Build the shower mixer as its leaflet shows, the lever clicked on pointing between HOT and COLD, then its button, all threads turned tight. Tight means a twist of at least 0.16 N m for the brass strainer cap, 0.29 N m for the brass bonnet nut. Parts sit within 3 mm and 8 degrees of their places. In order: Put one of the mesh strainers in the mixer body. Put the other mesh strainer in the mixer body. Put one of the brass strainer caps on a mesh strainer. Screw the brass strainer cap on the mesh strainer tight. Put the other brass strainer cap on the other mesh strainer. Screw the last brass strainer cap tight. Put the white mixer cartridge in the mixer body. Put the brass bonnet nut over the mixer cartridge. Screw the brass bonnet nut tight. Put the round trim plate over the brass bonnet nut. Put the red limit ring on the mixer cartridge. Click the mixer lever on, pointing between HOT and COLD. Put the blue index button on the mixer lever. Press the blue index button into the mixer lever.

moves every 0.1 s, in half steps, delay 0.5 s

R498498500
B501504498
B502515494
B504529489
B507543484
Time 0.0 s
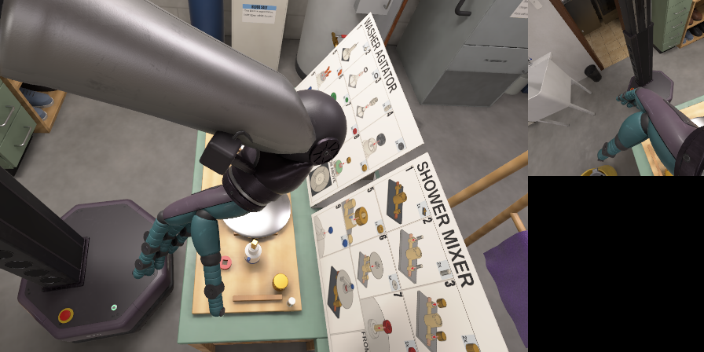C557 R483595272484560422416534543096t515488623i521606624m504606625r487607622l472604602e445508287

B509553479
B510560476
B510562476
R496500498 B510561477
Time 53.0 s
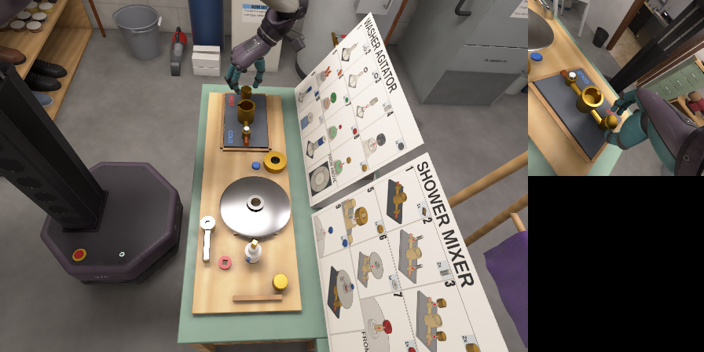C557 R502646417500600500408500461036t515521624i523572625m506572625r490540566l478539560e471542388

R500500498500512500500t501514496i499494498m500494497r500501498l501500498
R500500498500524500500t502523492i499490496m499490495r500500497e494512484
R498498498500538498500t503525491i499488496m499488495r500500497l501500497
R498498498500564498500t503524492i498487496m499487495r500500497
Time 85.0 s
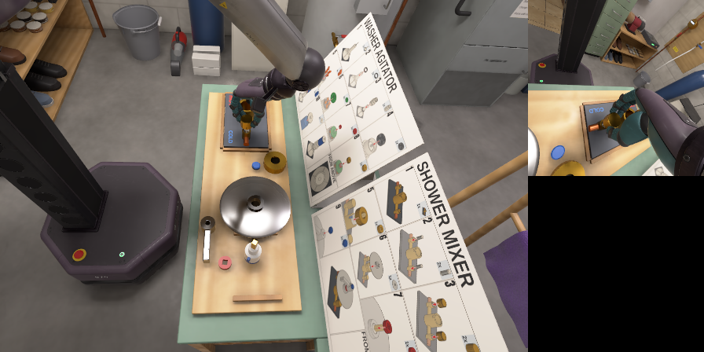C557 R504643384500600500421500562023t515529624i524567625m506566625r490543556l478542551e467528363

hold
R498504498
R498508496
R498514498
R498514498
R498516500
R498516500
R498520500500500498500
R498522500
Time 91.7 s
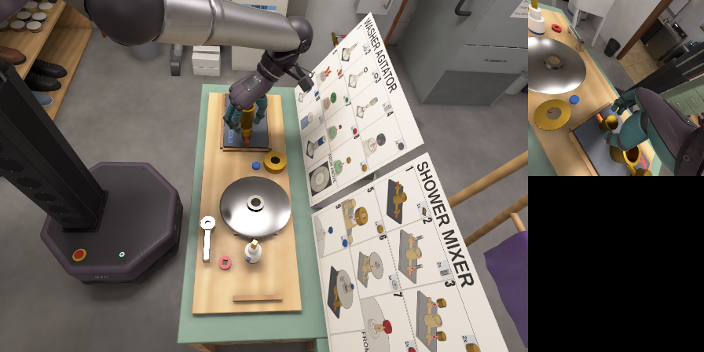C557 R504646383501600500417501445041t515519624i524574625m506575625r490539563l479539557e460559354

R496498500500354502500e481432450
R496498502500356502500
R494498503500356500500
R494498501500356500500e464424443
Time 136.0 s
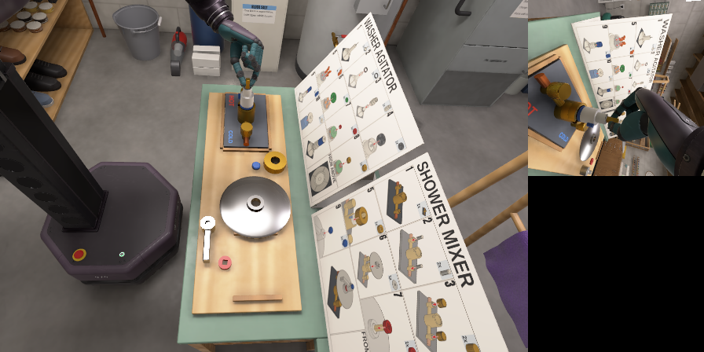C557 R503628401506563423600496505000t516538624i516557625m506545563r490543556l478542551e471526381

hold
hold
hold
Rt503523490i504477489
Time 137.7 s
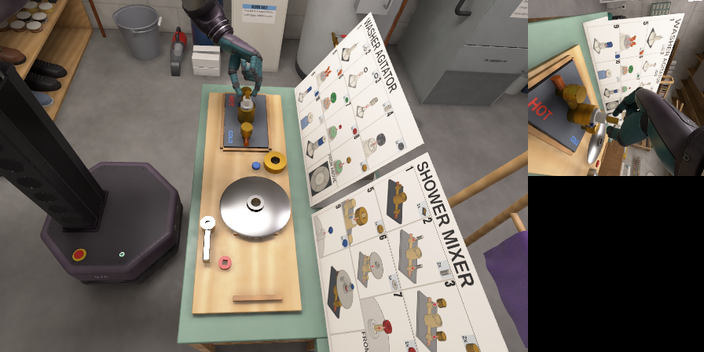C557 R503636401506563423600496505012t515528624i515566626m507544568r490541561l478540555e471532383

R497446508
R497452506m500501501
R498468502
hold
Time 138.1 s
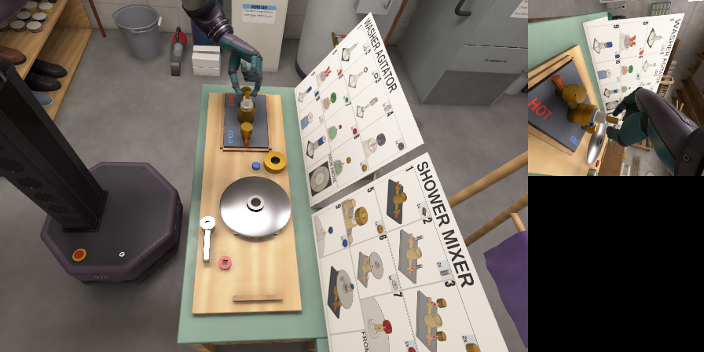C557 R503636401506563423600496505011t515528624i515566626m507542572r490540565l479539559e471532383

hold
hold
hold
hold
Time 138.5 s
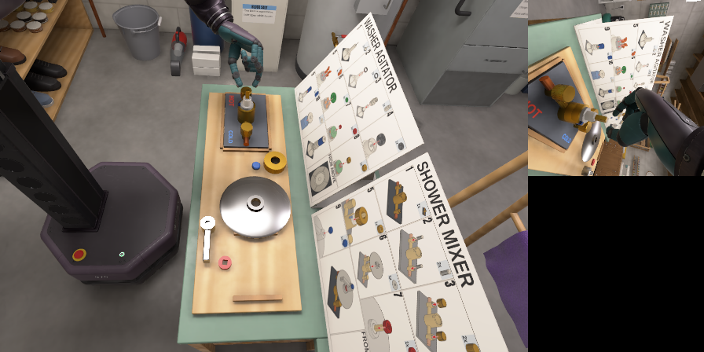C557 R502629402506563423600496505012t515528624i515566626m507543573r490540566l478539559e471527382

Rt499498501i500503501m499500503
Rt499488502i500514502m499502516
Rt499474502i502527502m498520539
Rt500466498i506532498m499543546
Rt501472496i506525496m500552532
Ri506513496m502542512
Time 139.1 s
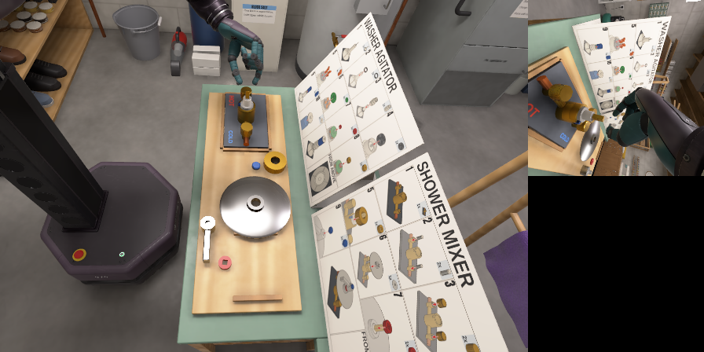C557 R502627403506563423600496505012t515528624i515566626m507543574r490540566l478539559e471526382

Rm502525501
Ri502503499
hold
R503502492504502500500t500516501i500491500m500488500
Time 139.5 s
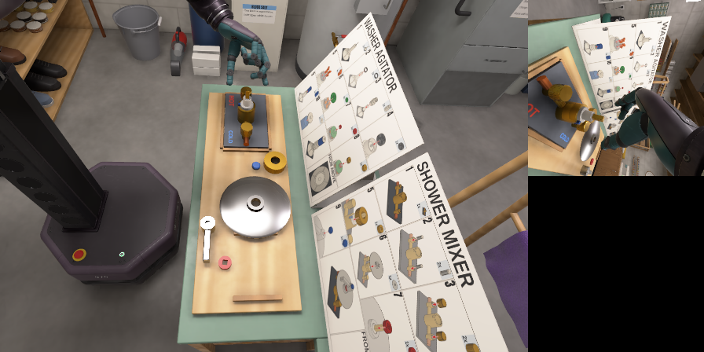C557 R502627403506563423600496505070t515498626i519596627m504572621r490540566l478539559e471526382

R511510475512506501500t500517501i500489500m500488500
R523522449526512501500i500489500m500488500
R536534422544518501500i500497499
R546542401558524500500i500496500m500495500e465498359
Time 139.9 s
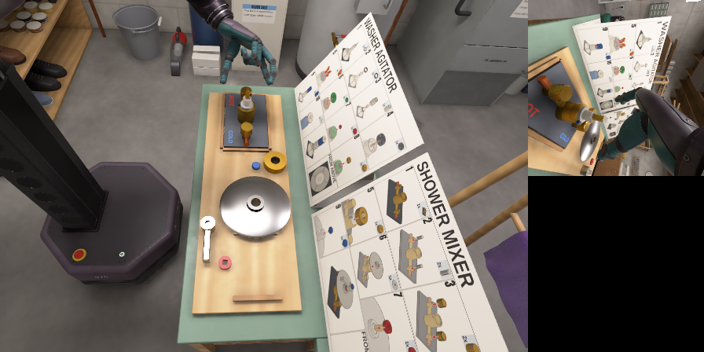C557 R502627403506563423600496505096t515488623i523603625m507606625r490540566l478539559e471526382

R551548388566528497500m500496500e449504338
R552550384570530495500e437516338
R550554384571532491500e428524347
R551552386571532487500e421536357
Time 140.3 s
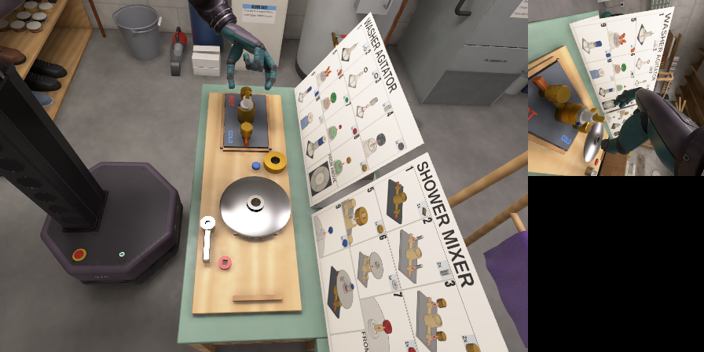C557 R504630399503569427600497501073t515504624i523592625m507593625r490540566l478539559e471526378

R549554386569530485500
R542552397561528486500
R534546416549522487500e436554422
R522534443533516489500e450546445
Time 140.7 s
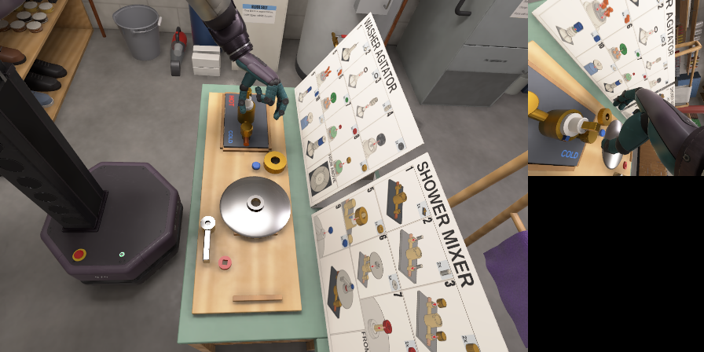C557 R512638384495589454599498485069t515505624i523588625m507589625r490540566l478539559e465526356

R511520469519508492500
R505508485
hold
hold
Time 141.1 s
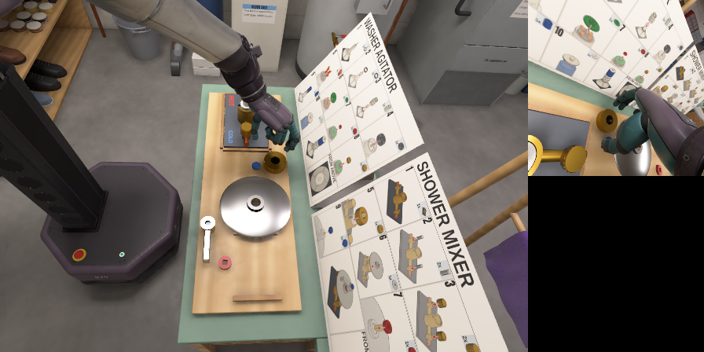C557 R520647368496599488595500469069t515505624i523588625m507588625r490540566l478539559e453532336

hold
hold
hold
hold
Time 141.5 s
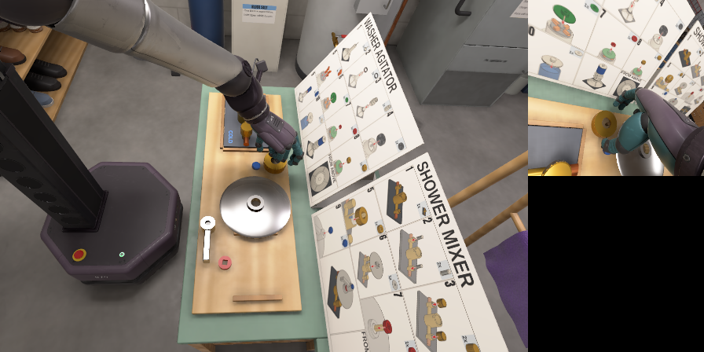C557 R522650363500600500594500465069t515505624i523588625m507588625r490540566l478539559e447537329

R498500504
hold
hold
R498498500
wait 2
R498512500
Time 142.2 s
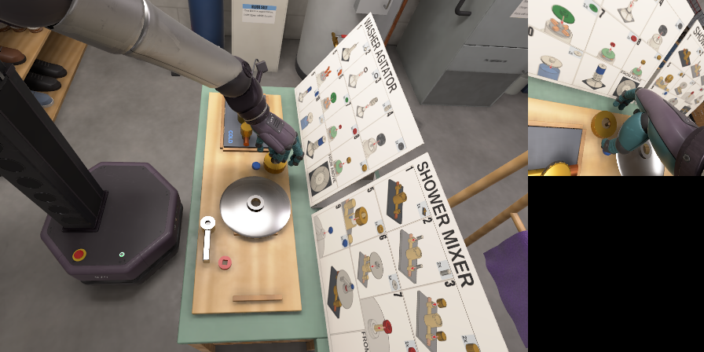C557 R522651363500600500594500465069t515505624i523588625m507588625r490540566l478539559e447537329

R498526500
R498536500
R498536500
R496534502
R498528500
R498520500
hold
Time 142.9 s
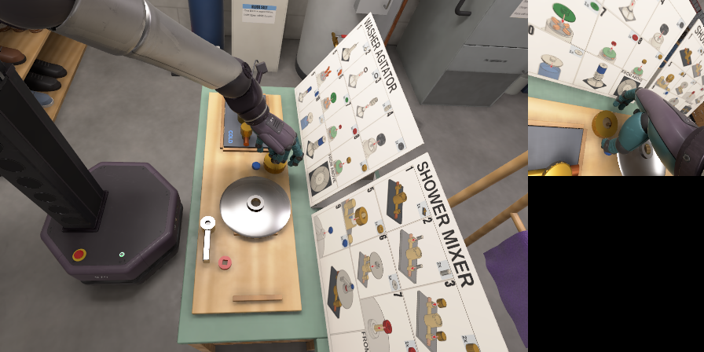C557 R522652363500600500593500465069t515505624i523588625m507588625r490540566l478539559e447539329

hold
hold
hold
Rt500507501i500495500m500495500
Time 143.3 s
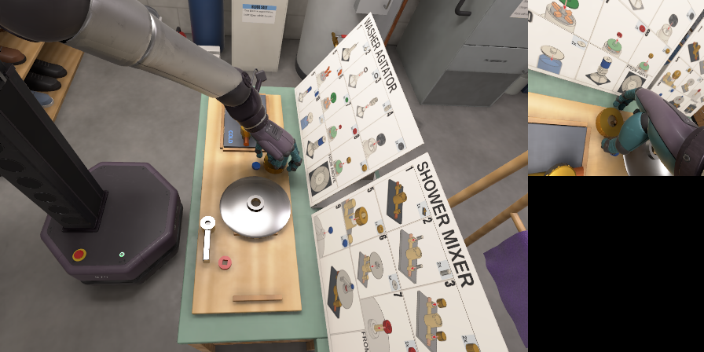C557 R522657363500600500594500465069t515505624i523588625m507588625r490540566l478539559e448543331

hold
Ri500495500m500495500
Rt500504500i500495500m500495500
Ri500495500m500495500
Rt500503500i500495500m500495500
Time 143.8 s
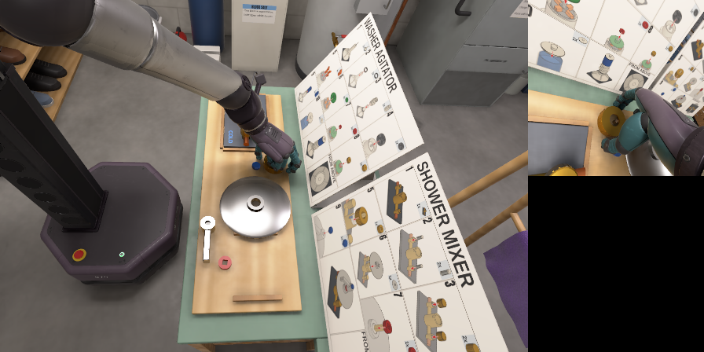C557 R522659363500600500594500465069t515505624i523588625m507588625r490540566l478539559e448544331

Rt500499500i501500500m500499500
Rt500508499i500497500m500497499r500500499l501500499
Rt501518497i499492499m500493498r500500497l501500497
Rt501524496i499488499m499489498
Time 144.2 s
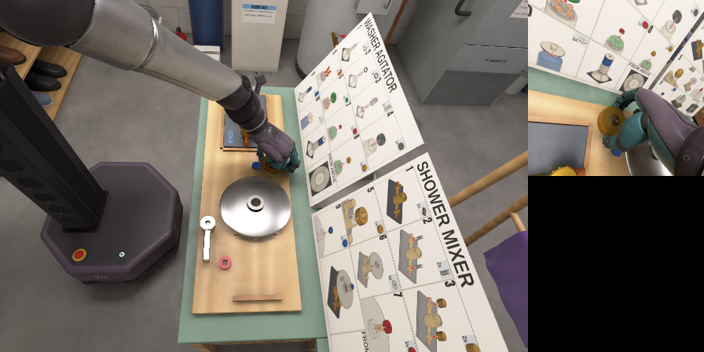C557 R522659363500600500594500465056t515511625i523582625m507582625r490540566l478539559e448544331

Rr500500497l501500497
Rt501523496i499486498m500487497r500500497l501501498
Rl501501498
Rt502524496r500500497l500500498
hold
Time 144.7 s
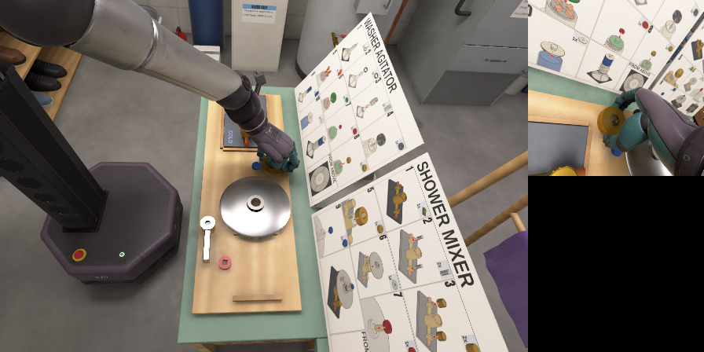C557 R522659363500600500594500465051t515514624i524580625m507579625r490540564l479539557e448544331

Rr500501497l500500498
hold
R496488502500498500500
R497472506500492500500r499501498l500501499e497480494
R493456511500476500500e493460487
R490446519500454500500e488442481
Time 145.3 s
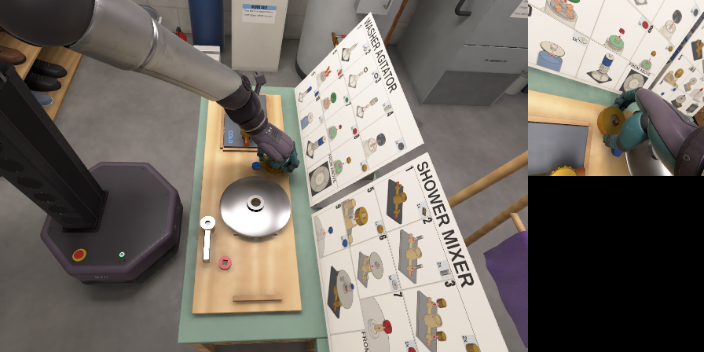C557 R522659363500600500594500465050t515514624i524579625m507578625r490540560l479539554e448544331

R485444528500434500500r500501499l500501499e490428483
R481444532500420500500e493420491
R479446534500414500500e498416500
R478450536500410502500e505422510
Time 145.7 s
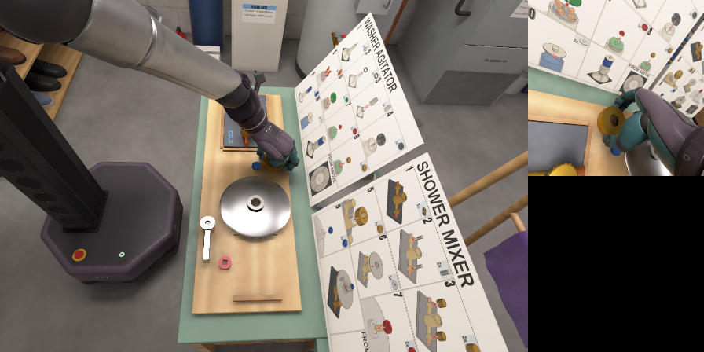C557 R522657364500600500594500466050t515513624i524579625m507578625r490541557l479540552e448543331

R478452536500408502500e512424521
R478454538502408500500e517432528
R480456538502408500500e519442532
R478456538502408500500e522450536
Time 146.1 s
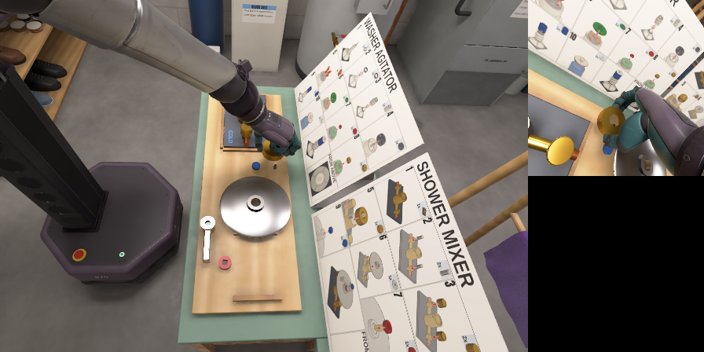C557 R520649368500600500600500499050t515513624i524579625m507578625r490542556l478541551e446534328

R478458538500408502500
R476462537500408502500
R478464538500408502500
R476464537500408500500
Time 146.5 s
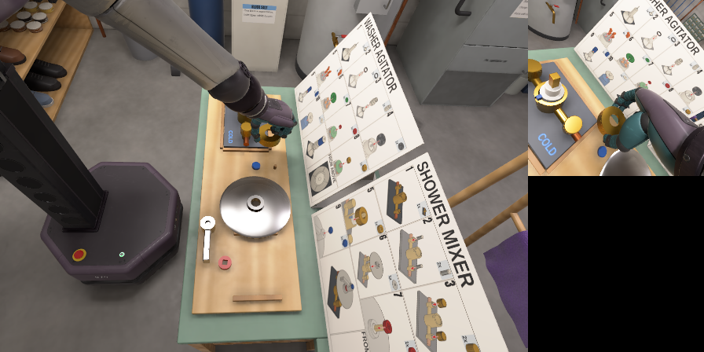C557 R517642373500600499589500545050t515513624i524579625m507578625r490542556l478542551e447522330

R476464539500410500500
R478464538500410500500
R478466540500410502500
R478468540500408502500
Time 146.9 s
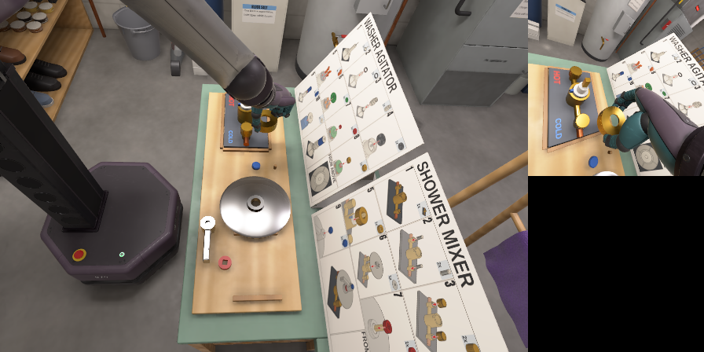C557 R515636379500600500557500582050t515513624i524579625m507578625r490542556l478542551e450515335

R476470543500408502500
R476470543500408500500
R476472545500410500500
R474476545500410500500
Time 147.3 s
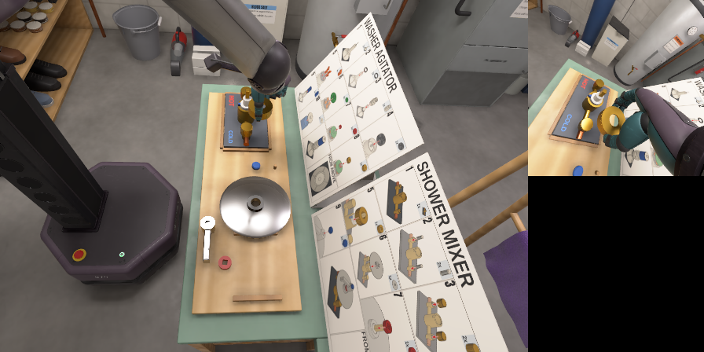C557 R511631385501600500513500599050t515513624i524579625m507578625r490542556l478542551e454514341

R474482545500412500500
R476492543500414502500
R480502536498426502500
R485512526498444502500
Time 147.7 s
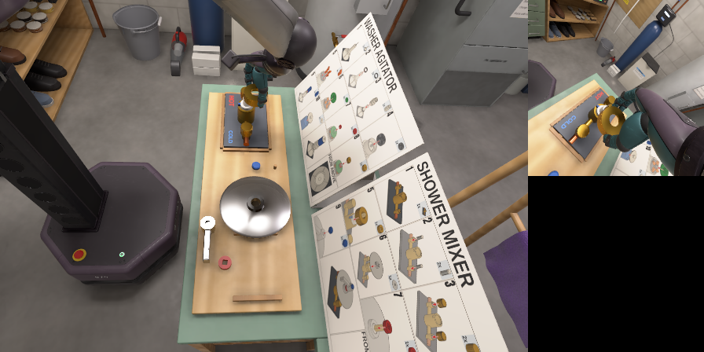C557 R508627391500600500464500593050t515513624i524579625m507578625r490542556l478542551e459514348

R490516515498464500500t503525495i498487498r500501500
R495512507500480500500
hold
hold
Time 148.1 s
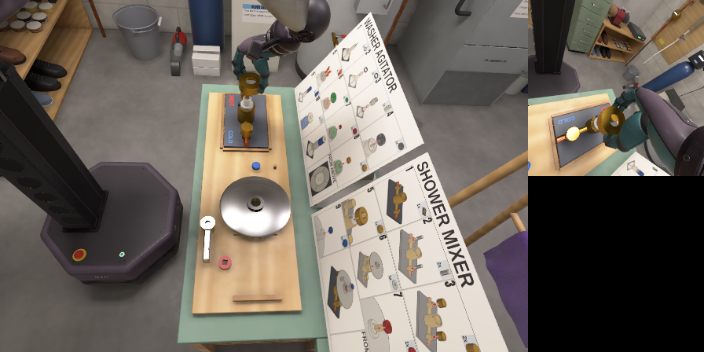C557 R504624398500600501426500567050t515513624i524579625m507578625r490542556l478542551e464515358

hold
hold
R498502500
R498508500
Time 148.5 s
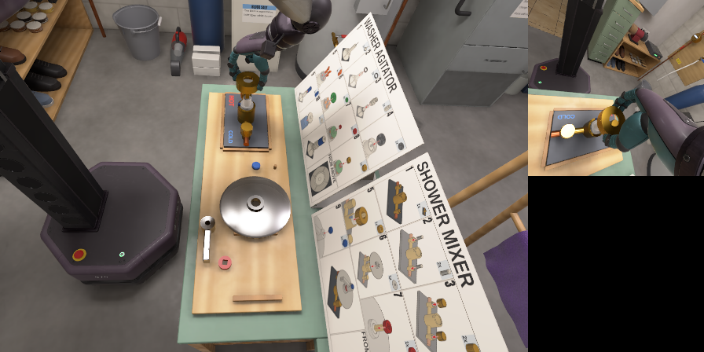C557 R503627401500600500414500551050t516514624i523579625m507578625r490543556l478542551e467518365

R498520500t501524495m500489497
R500532498
R498548498
R498558498
R498556500
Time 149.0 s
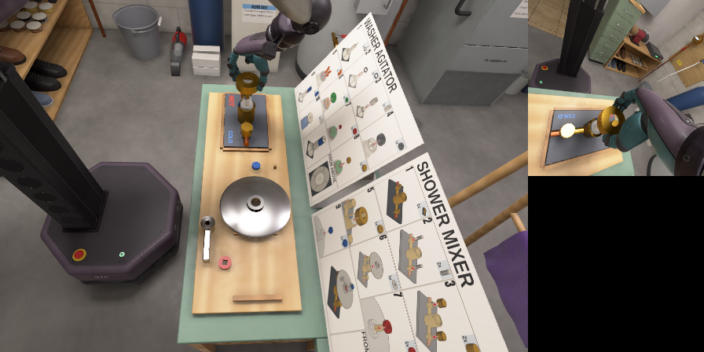C557 R503627401500600500413500550050t517514624i523579625m507578625r490543556l478542551e467519365

R498548500500500498500
R498538500
R498532498t500524496i499487498
R498528498
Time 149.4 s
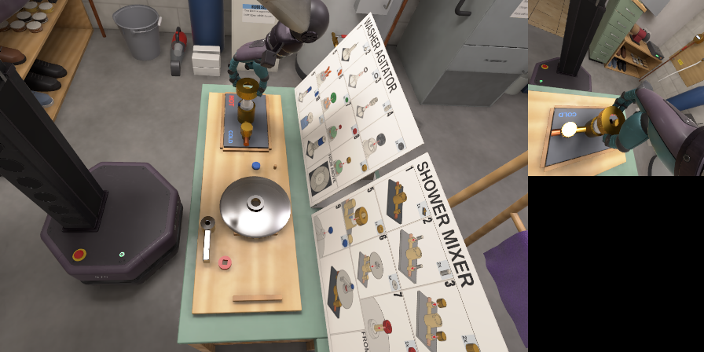C557 R503632401499600500413499550050t517514624i523579625m507578625r490543556l478542551e468522366

R498526498
R498518500
hold
R498504500
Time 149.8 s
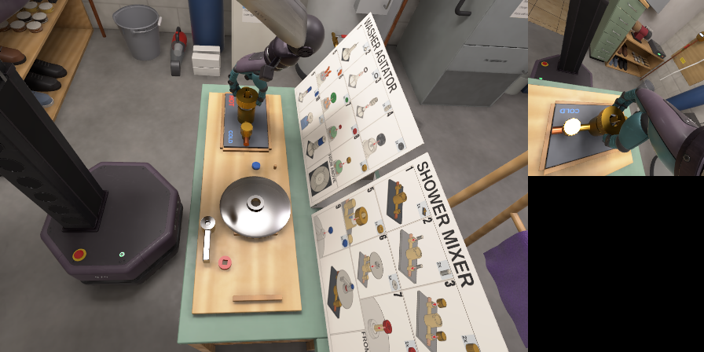C557 R503640401500600500413500550050t517514624i523579625m507578625r490543556l478542551e468529367

hold
hold
R500498500500516500500t501527495i499486498m499488497
R500498500500536500500
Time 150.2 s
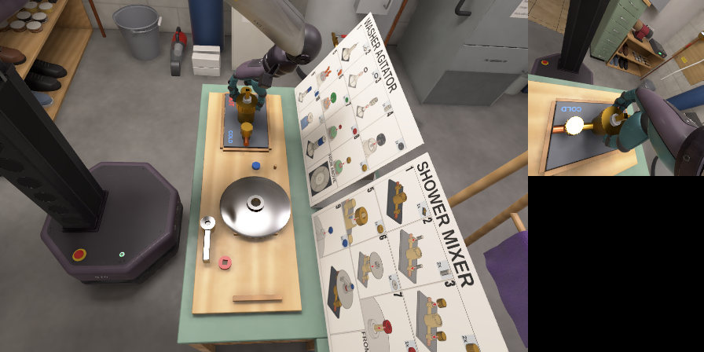C557 R503644401500600500413500550051t515513624i523579625m507578625r490543556l478542551e469532368

R500498498500572500500
R500498498500606500500
R500498498500630500500e462456407
R500498498500644500500
R500498496502648500500
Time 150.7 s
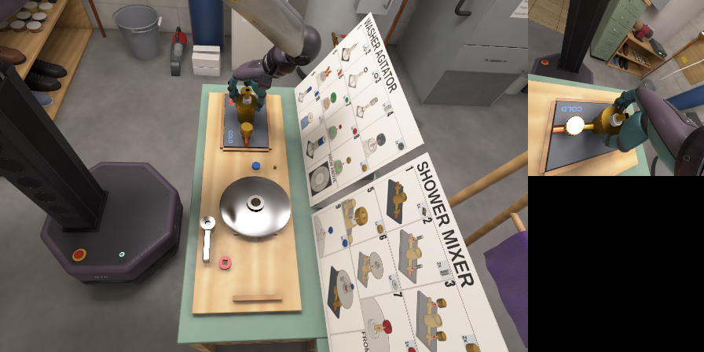C557 R503645401500600500414500551050t515513624i524579625m507578625r490543556l478542551e469533368

R500498496502650498500
R500498496502650498500
R498498496500650498500
R498498496500648500500
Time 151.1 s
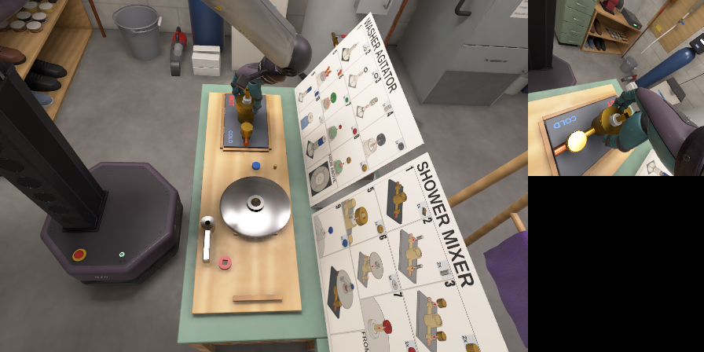C557 R503645401500600500445500584050t515513624i524579625m506578625r490543556l478542551e465529358

R496500496500648500500e451554431
R496500496500648500500e456586440
R496498496500648500500t503528495
R496498498498648500500e487620489
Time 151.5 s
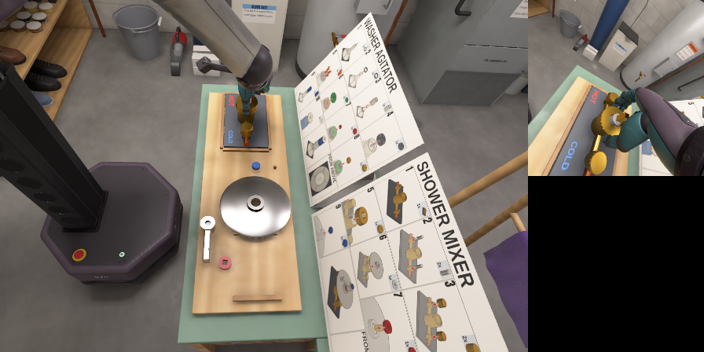C557 R503645400500600500521500598050t515513624i524578625m506577625r490543556l478542551e458522344

R494498499498648500500
R494498501498650498500e523622550
R494500501498650498500t504528495i498487498
R494500503498650500500
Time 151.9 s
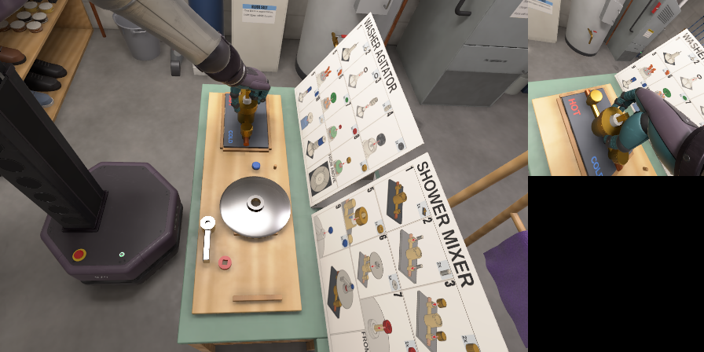C557 R503645400500600501584500554050t514513624i524578625m506577625r490543556l478542551e450527333

R494500503498648500500t505529494e536600597
R494500505498648502500
R494500503498648502500e534564599
R494500505498650502500e549514602
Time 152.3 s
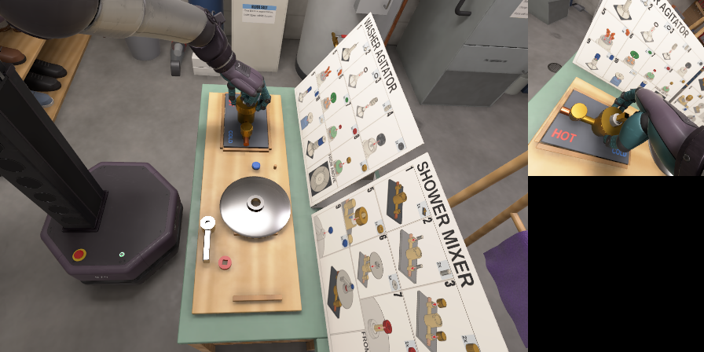C557 R503645400500600501598501479050t514513624i524578625m506577625r490543556l478542551e449544333

R496500504498650502500e556474599
R498500504498650502500t502528495m501489498e558450593
R500498504500650500500e542464572
R500498504500650500500e528480553
